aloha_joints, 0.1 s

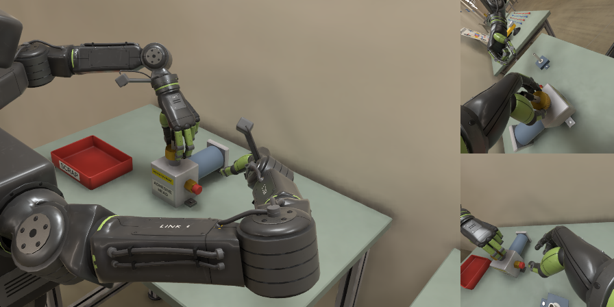R joints -51 115 41 114 -48 11 -148, 493 -161 170, -1 82 -57, 100 1 0, 17, tips 15 24 124, 15 69 125, 6 44 74, -10 40 66, -21 39 60. L joints 96 25 -89 76 122 -72 -55, 501 25 131, 2 2 -100, 22 98 2, 36, tips 14 -22 124, 25 -73 126, 6 -72 125, -10 -40 61, -21 -39 55. Torso joints 365. Base. Camera -223 -738 755, 66 54 -51, 65 -76 5
[1.670, 0.439, -1.545, 1.327, 2.135, -1.263, -0.960, 0.37, 0.014, -0.022, 0.124, 0.025, -0.073, 0.126, 0.006, -0.072, 0.125, -0.010, -0.040, 0.061, -0.021, -0.039, 0.055, -0.883, 2.016, 0.715, 1.995, -0.833, 0.196, -2.577, 0.18, 0.015, 0.024, 0.124, 0.015, 0.069, 0.125, 0.006, 0.044, 0.074, -0.010, 0.040, 0.066, -0.021, 0.039, 0.060, 0.365, 0.000, 0.000, 0.000]

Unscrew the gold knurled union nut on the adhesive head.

[1.775, 0.545, -1.683, 1.565, 1.977, -0.967, -0.435, 0.22, 0.018, -0.050, 0.115, 0.022, -0.056, 0.122, 0.006, -0.059, 0.120, -0.010, -0.040, 0.059, -0.021, -0.039, 0.053, -0.883, 2.014, 0.717, 1.993, -0.832, 0.200, -2.577, 0.18, 0.015, 0.025, 0.124, 0.015, 0.069, 0.125, 0.006, 0.043, 0.074, -0.010, 0.040, 0.066, -0.021, 0.039, 0.060, 0.363, 0.000, 0.000, 0.000]
